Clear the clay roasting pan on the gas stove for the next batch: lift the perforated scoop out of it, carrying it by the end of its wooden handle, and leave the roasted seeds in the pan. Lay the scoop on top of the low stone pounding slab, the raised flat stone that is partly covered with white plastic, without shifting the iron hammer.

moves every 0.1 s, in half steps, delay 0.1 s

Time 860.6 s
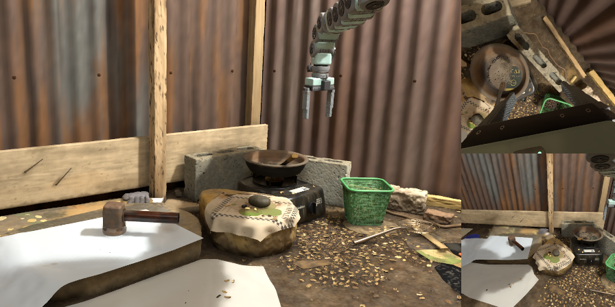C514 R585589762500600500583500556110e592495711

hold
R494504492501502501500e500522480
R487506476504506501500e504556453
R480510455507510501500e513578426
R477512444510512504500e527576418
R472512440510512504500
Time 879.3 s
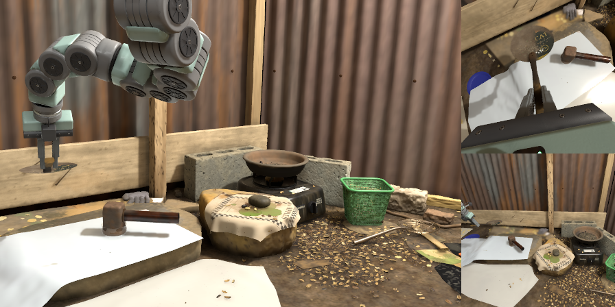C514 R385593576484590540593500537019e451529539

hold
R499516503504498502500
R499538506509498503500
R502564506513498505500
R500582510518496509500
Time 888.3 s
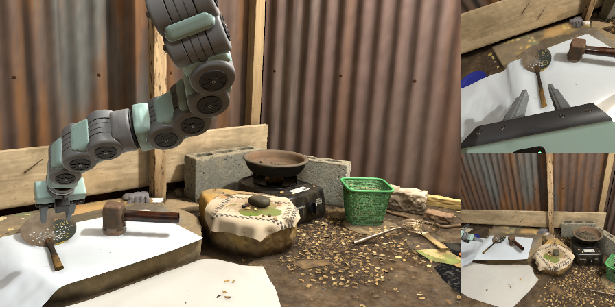C514 R391625569470573562590500544050e465552520

hold
hold
hold
hold
hold
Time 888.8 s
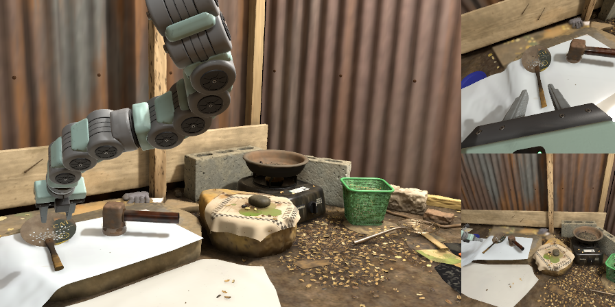C514 R391625569470573562590500544050e465552520

hold
hold
hold
hold
hold
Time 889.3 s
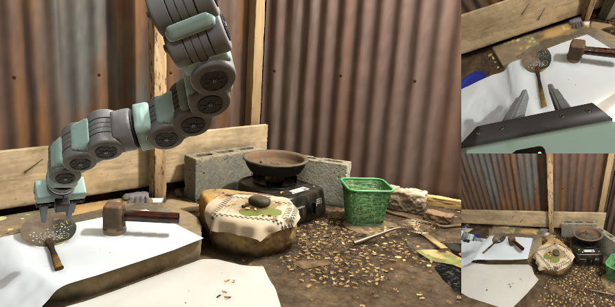C514 R391625569470573562590500544050e465552520

hold
hold
hold
hold
hold
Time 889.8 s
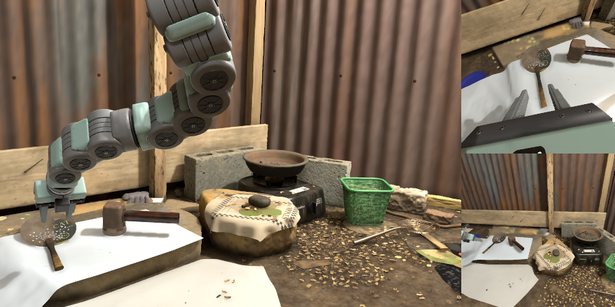C514 R391625569470573562590500544050e465552520

hold
hold
hold
hold
hold
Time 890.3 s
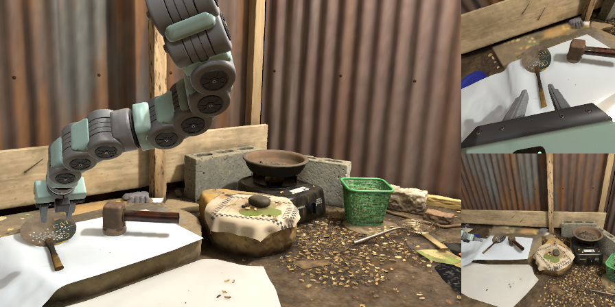C514 R391625569470573562590500544050e465552520

hold
hold
hold
hold
hold
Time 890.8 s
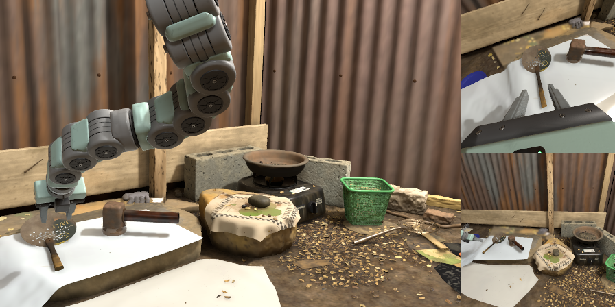C514 R391625569470573562590500544050e465552520

done
